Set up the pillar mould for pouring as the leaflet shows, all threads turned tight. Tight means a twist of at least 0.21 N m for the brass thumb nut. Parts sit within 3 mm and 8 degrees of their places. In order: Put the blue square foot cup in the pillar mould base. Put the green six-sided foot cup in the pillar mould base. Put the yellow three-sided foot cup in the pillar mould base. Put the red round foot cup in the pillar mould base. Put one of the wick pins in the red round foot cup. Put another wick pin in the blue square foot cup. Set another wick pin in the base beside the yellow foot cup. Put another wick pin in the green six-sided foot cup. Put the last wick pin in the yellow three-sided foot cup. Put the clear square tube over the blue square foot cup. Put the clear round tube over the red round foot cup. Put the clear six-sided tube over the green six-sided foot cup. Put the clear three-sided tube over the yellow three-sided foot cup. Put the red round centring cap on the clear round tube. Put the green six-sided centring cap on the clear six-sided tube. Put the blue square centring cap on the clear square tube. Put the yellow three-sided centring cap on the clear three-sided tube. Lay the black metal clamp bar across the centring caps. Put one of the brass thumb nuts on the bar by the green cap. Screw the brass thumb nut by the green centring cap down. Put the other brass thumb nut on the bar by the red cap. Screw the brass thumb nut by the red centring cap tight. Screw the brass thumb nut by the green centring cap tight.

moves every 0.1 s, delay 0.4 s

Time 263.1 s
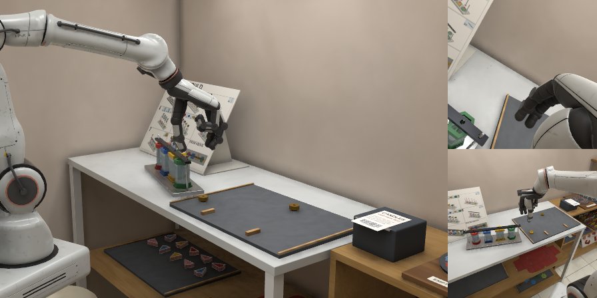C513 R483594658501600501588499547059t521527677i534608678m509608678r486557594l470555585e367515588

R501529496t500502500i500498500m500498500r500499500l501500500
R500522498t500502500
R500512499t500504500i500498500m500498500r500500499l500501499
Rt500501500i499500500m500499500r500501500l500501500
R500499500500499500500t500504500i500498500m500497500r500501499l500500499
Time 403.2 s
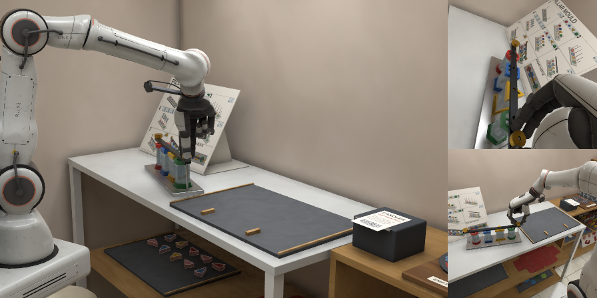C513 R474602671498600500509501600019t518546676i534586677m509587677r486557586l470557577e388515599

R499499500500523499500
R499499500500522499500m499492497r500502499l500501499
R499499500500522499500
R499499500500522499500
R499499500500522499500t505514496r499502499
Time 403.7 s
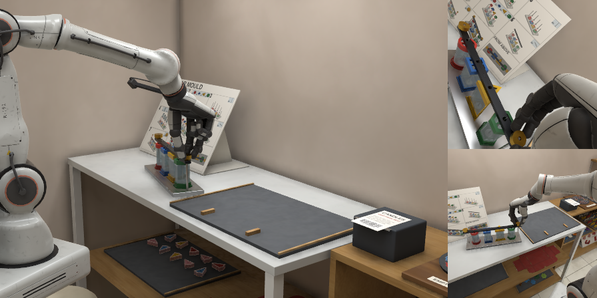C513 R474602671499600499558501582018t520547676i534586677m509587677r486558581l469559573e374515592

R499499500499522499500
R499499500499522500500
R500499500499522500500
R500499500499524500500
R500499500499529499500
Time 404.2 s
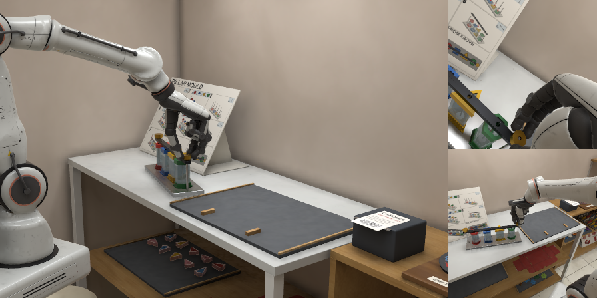C513 R474602671499600500586500551018t520548676i534587677m509588677r486560580l469560572e369515588

R500499500499533499500
R500499501499538500500
R500499501499545500500
R500499500499545500500
R500499500499539500500
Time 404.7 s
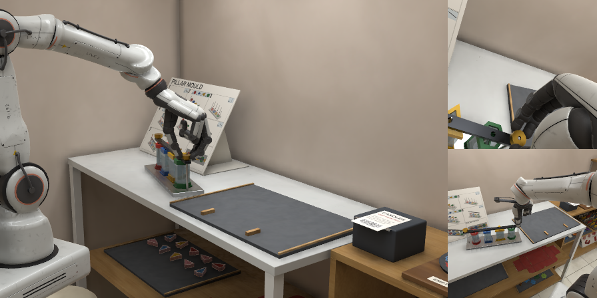C513 R474602671500600500599500511018t520548676i534587677m509587677r485561580l469560572e373515589

R500499500499528501500
R500499500499513501500
R500499499499504501500t505512497m500493497
Rt505509498i499495499m500494498
Rt505511497i498494498
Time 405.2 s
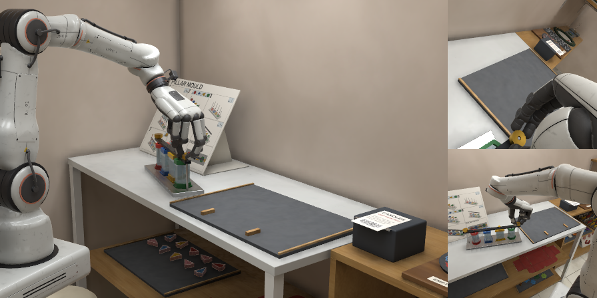C513 R474602672501600501580500440018t520548676i534587677m509587677r485561580l469560572e386515605

Rt503507498i499496499m500496498
R499499499500501500500t500501500i500499500m500499500
R499498499t500499500i500501500m500501500
R500496500500499500500t500499500i500502500m500502500
R500494500500493500500t500498500i500502500m500502500
R499492499500483500500t500498500i500502500m500502500
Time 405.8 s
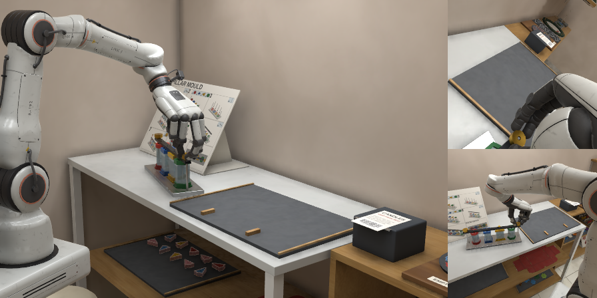C513 R474602672500600500572500431019t521547676i534587677m509587677r485561580l469560572e388516609

R499493498500472500500t500497500i500502500m500503500
R500494498500460500500t501496500i500503500m500503500r500500504l501497504
R499496498501454500500t501496500i500503500m500503500r500498505l500498504
R499497498502459500500r500497510l501497508
R499498499502463499500t500498500l501499504
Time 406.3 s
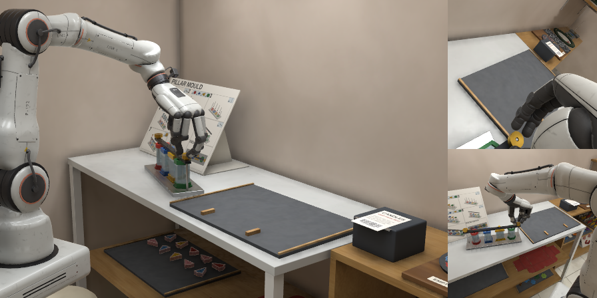C513 R474600672500600500583500444025t520544676i534590678m509590678r485561580l469560572e386515605

R499499499501467499500i500501500r500500505
R500499498501472499500r500500503l501500502
R501499499502476500500r500500503
R500499499502477500500l500500502
R500499499501478500500r500499502l500500503
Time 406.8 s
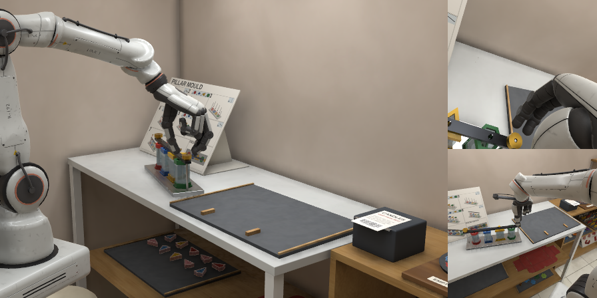C513 R474599671499600499598501517033t521540676i534593678m509594678r485558590l469556580e373515589

R500499499501478500500
R501500499501478500500l501500502
R501500499501477500500
R501500499501477500500
R500499499501476501500
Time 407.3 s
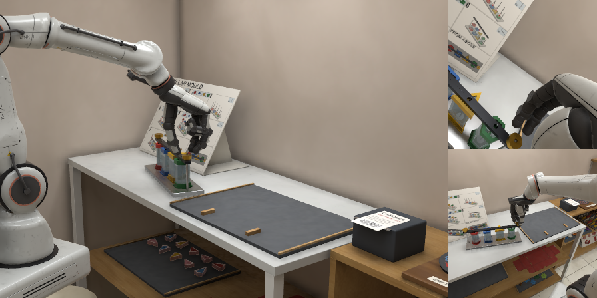C513 R474599671500600499580501560033t521539676i534594678m509594678r486557593l469556583e369515588

R500500500501475501500
R501500500501473501500
R501500500500472501500
R500500500500468501500
R500501499500464501500
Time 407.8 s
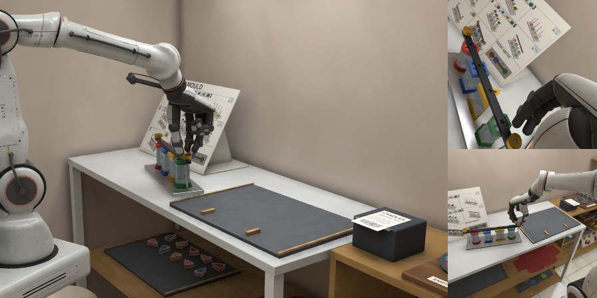C513 R474598671500600499546500589033t521539676i534594678m509594678r486557594l470556584e373515592

R501503499500461501500
R501505500500457502500
R500507500499457502500
R500507500499464502500
R500506500499471502500
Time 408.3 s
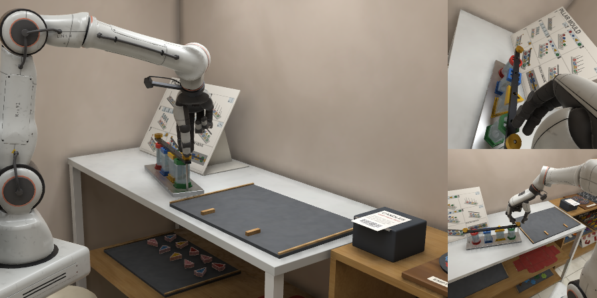C513 R474598671502600500487500599033t521539676i534594678m509594678r486557594l470556584e387515599

R500504500499485502500
hold
hold
R499499499499500500500
hold
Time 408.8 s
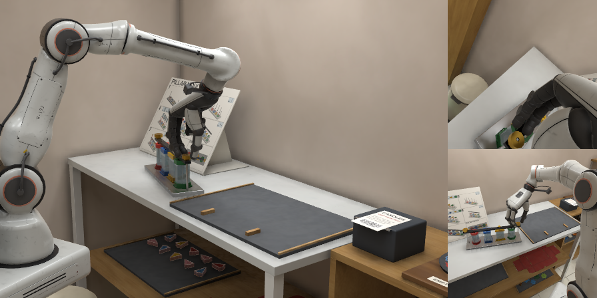C513 R475602671501600501429500570033t521539676i534594678m509594678r486557594l470556584e408521608

Rt500502500i500498500m500497500
Rt500507500i500492500m500492500
R499500499500501500500t500510500i500489500m500489500
Rt500509500i500491500m500495500
R499499499500501500500t500497500i499499500m500501500
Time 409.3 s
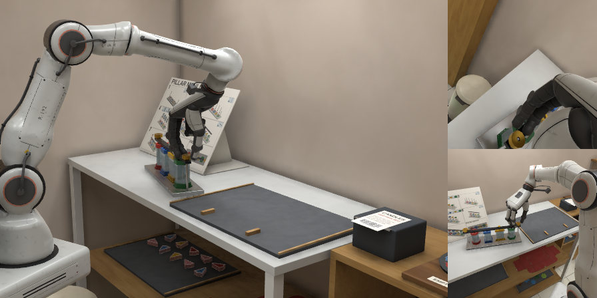C513 R475602671500600500428500569033t521539676i534594678m509594678r486557594l470556584e410521610

R499500499500501500500t502510496i498496498m500495497r500501498l501500499
R499500500500503500500t503522492i498490496m499488495r500500496l501500496
R500499500500508500500t503523493r500500496
R499499499500515500500t503520494m499490496r500500496l501501496
R499499499500524500500t503520494i498492497r500500496l501501496
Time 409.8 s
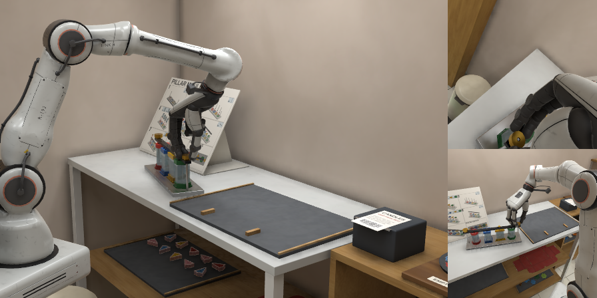C513 R475602671500600500429500571022t521544677i534586678m509587678r486557594l470556584e410521609

R499498499501531499500t505521494i498491497m500490496r500501496
R499498499501535499500t506525492i497490497m500488495r500501496l500501497
R498499500501534499500t507527491i497488496m500487494r500501496l500501497
R498499500500535499500t507529490i497487496m499486494r500501496l500501497
R498499500500535499500i497487495r500501496l500501497
